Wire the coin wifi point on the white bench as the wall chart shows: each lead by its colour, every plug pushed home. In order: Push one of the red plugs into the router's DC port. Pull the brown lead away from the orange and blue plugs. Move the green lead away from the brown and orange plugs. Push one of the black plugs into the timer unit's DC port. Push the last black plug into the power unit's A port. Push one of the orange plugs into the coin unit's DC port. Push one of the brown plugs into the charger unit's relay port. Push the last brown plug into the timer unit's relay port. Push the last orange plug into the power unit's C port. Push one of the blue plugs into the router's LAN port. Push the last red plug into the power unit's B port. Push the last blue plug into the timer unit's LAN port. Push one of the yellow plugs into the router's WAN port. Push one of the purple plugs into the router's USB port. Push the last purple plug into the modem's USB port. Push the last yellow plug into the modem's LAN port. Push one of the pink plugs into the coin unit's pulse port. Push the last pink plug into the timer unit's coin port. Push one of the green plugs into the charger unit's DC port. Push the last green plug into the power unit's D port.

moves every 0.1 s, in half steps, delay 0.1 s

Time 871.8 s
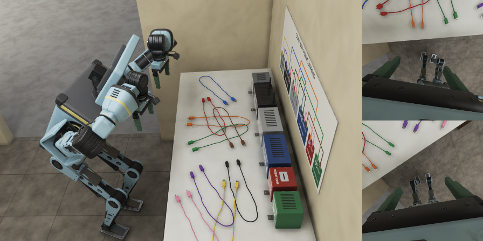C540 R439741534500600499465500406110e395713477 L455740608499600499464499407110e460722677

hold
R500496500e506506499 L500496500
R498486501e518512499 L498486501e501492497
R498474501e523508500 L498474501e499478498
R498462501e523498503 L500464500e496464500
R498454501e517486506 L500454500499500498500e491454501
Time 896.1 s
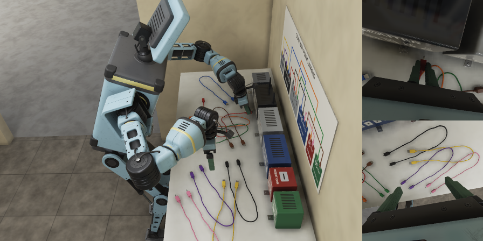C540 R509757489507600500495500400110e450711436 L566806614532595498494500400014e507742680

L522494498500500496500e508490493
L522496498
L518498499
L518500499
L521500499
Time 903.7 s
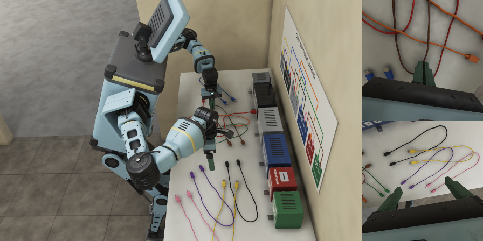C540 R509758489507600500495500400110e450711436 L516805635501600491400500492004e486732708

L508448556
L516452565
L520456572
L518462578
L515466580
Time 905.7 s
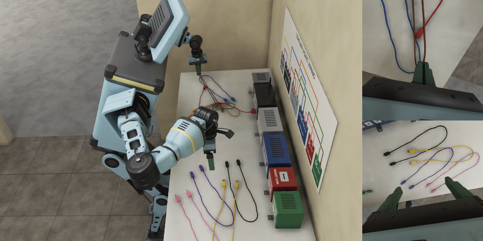C540 R509758489507600500495500400110e450711436 L497802712500600491400500492004e428715725

L457532553
L466538548
L476540542
L487536533
L493526523500500500517
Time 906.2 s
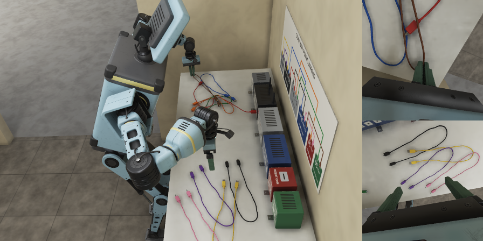C540 R509758489507600500495500400110e450711436 L490811723500600491400500492005e425714725

L495514512
hold
hold
L500498500500500500524
L500486500498500501500
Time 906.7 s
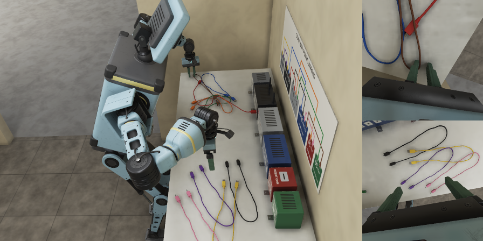C540 R509758489507600500495500400110e450711436 L490812724500600491400499492042e426714725

L500468500495500499500e477502497
L501440497487500498500
L501414495480500498500
L500402493476500498500
L499404494477500500500
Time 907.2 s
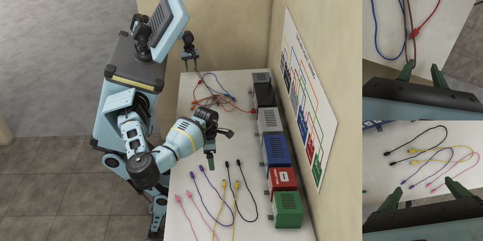C540 R509758489507600500495500400110e450710436 L490795723502597477400500492045e418712724

L500426496481500500500
L501452497487500498500e489506497
L500474500493500500500
L500486500
hold
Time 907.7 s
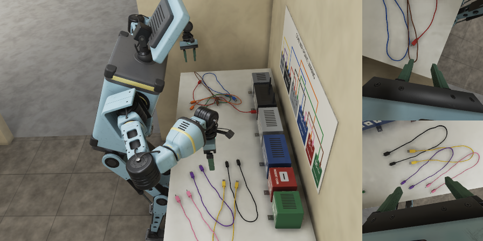C540 R509757489507600499495500400110e450710436 L490782722503595468400500492045e415713723

hold
hold
hold
hold
hold
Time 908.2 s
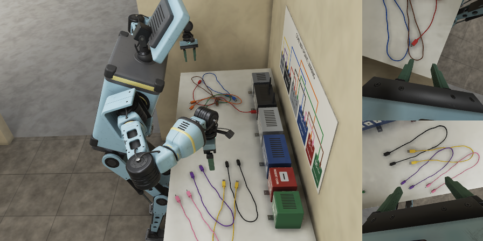C540 R509757489507600500495500400110e450710436 L490782722502595467400500492045e415713723

L505502492500492500475
L508504482500482500500
L513506467503466501500
L516510453504452500500
L521512441505440501500
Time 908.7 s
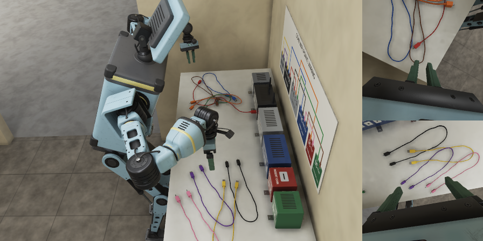C540 R509757489507600499495500400110e450710436 L493784715509595471405500469020e413711722

L524514435504434502500e495494499
L526514434504434502500e505498501
L523512437504434502500e518498503
L520512439503436505500e527502507
L520512439502438503500
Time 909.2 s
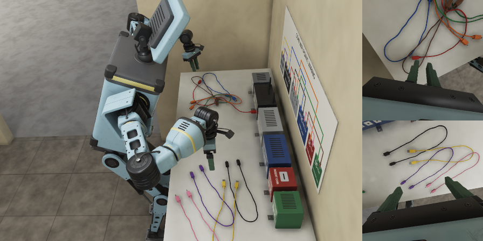C540 R509757489507600499495500400110e450711436 L498787698519597485440500420020e416710723

L520514439500438504500
L520514439500436507500
L519514438500434507500
L518514436500432507500
L518516433500430507500
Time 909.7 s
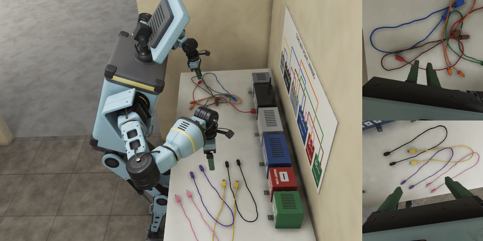C540 R509757489507600499495500400110e450711436 L504791680518598500502500400020e433715726

L519518430497428507500
L518520429497426507500
L518524429497426507500
L517528431495426508500e604534471
L515530440494432506500e587526469
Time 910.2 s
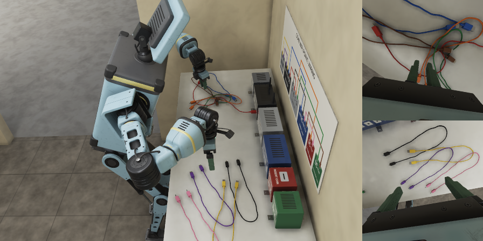C540 R509757489507600499495500400110e450711436 L508797663510599507559500419020e461724722

L511528449495442503500
L508524463495458503500
L506516475497472502500
L502508487498484501500
L501504495500492500500
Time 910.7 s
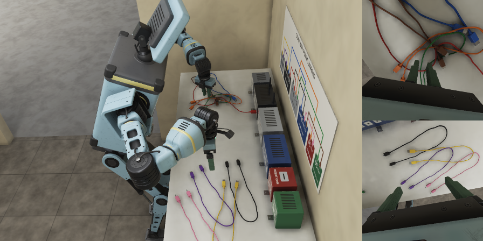C540 R509758489507600499495500400110e450710436 L511802654505600507584500445020e473729717

hold
hold
hold
L500512500
L498526501
L498540501
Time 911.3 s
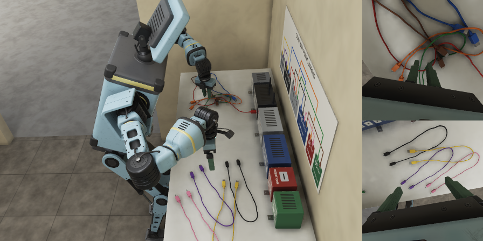C540 R509757489507600500495500400110e450710436 L511804654505600507584500446020e473730716

L498544501
L500536500
L500524500
L500514500
L500508500
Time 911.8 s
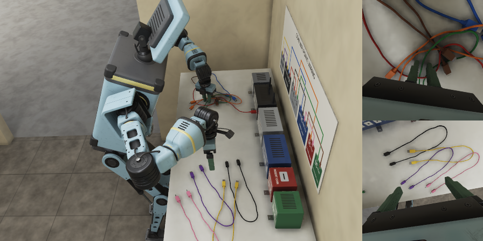C540 R509758489507600500495500400110e450710436 L510813654505600507584500446020e474734715

hold
hold
L500500500500500500497
hold
L500500500500500500497
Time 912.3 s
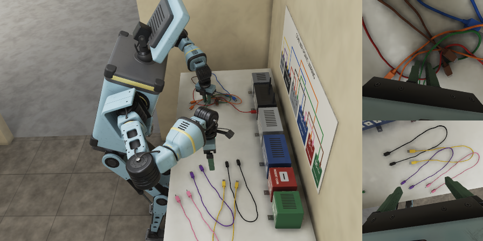C540 R509758489507600500495500400110e450710436 L511814654505600507584500446017e474734715

hold
L500500500500500500497
hold
L500500500500500500497
hold
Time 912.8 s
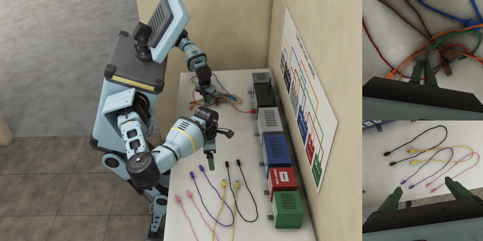C540 R509758489507600500495500400110e450710436 L511814654505600507584500446006e474734715

L500500500500500500497
hold
hold
hold
L502490492500498500500
L504476484500496500509
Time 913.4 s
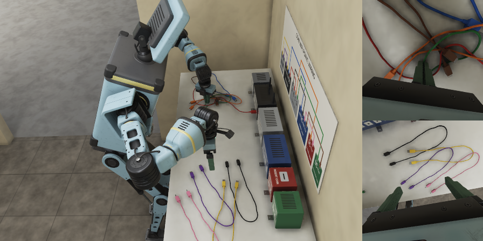C540 R509757489507600499495500400110e450710436 L511813653505600507584500446003e475734715

L507460477500494500500e519488493
L508448474498494501500e521482492
L507436480500492500500
L505428488500492500500
L502418499500490500500
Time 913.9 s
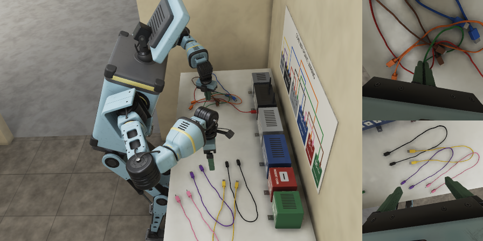C540 R509757489507600499495500400110e450710436 L512800648505600507587499451004e478730714

L500412507500490500500
L498410508500490500500
L499412505501490502500
L504414491499488503500e514466496
L510422473498488501500e532468483
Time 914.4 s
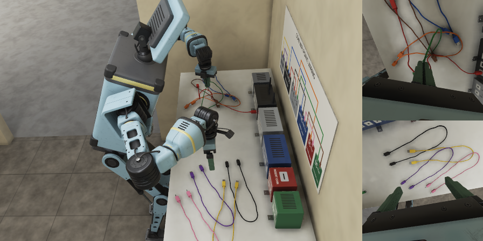C540 R509758489507600499495500400110e450711436 L512774649504600507592500461004e478721715

L517442450500488500500
L523464428500488500500
L525484417500488500500
L526496415500488500500
L525506413500490500500
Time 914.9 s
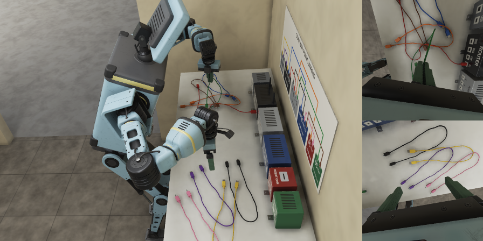C540 R509758489507600499495500400110e450710436 L517765633503600508595500470004e497719700

L524518416500490500500e561504426
L521532425498490501500e547510435
L518546436497490499500
L513560448499490498500
L512568458499490498500
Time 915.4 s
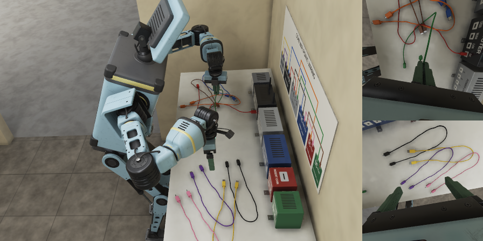C540 R509758489507600499495500400110e450710436 L523773613502600508598500480004e509723683

L510572466500490500500
L508574470500492500500
L508574470499492498500e508536470
L509574472499492498500e506534471
L510572471500492500500e505536469
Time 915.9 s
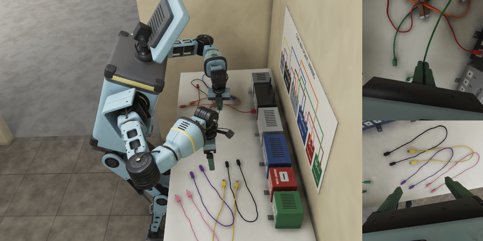C540 R509758489507600499495500400110e450710436 L526793604501600509599500488004e512734674

L509570469500492500500e505538465
L510562466499492498500e504534463
L510552466499492498500
L508540470
L506528478500496500517
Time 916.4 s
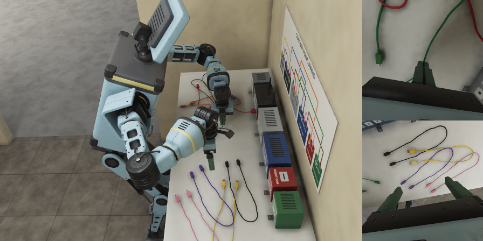C540 R509757489507600499495500400110e450710436 L528810595501600509600500496004e513743664

L505514488
hold
hold
L498498501500500500524
L500488500
